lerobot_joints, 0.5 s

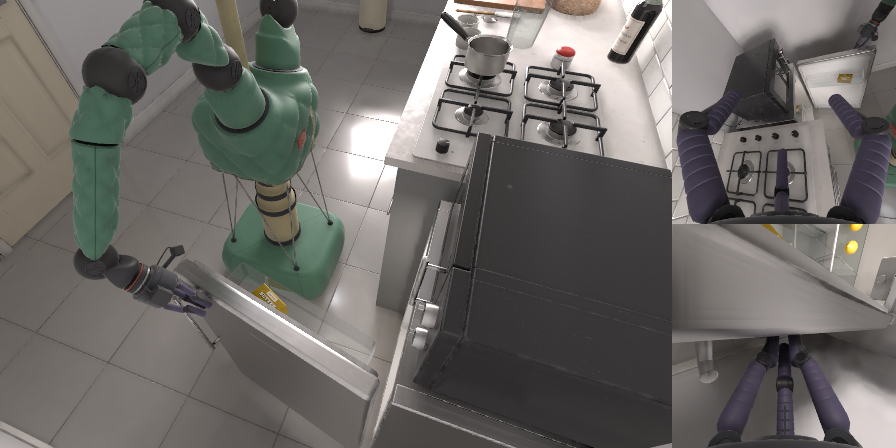R joints 90 11 57 56 46 59 -69, 181 -660 814, 62 17 -77, 59 54 60, 13. L joints -3 -7 15 89 47 71 92, 469 70 1374, 21 -89 -41, -97 -23 0, 102. Torso joints 218. Camera 612 -913 1613, -22 58 -79, 94 34 -1
{"right_j1.pos": 90.0, "right_j2.pos": 10.6, "right_j3.pos": 57.1, "right_j4.pos": 55.9, "right_j5.pos": 46.2, "right_j6.pos": 59.0, "right_j7.pos": -69.3, "right_grip.pos": 13, "left_j1.pos": -2.6, "left_j2.pos": -7.3, "left_j3.pos": 14.9, "left_j4.pos": 89.4, "left_j5.pos": 46.5, "left_j6.pos": 71.1, "left_j7.pos": 92.3, "left_grip.pos": 100, "t1.pos": 218.2}

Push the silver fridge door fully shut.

{"right_j1.pos": 82.8, "right_j2.pos": -13.6, "right_j3.pos": 73.4, "right_j4.pos": 79.2, "right_j5.pos": 57.3, "right_j6.pos": 45.5, "right_j7.pos": -79.6, "right_grip.pos": 13, "left_j1.pos": -2.7, "left_j2.pos": -7.3, "left_j3.pos": 14.9, "left_j4.pos": 89.4, "left_j5.pos": 46.5, "left_j6.pos": 71.1, "left_j7.pos": 92.3, "left_grip.pos": 100, "t1.pos": 218.2}
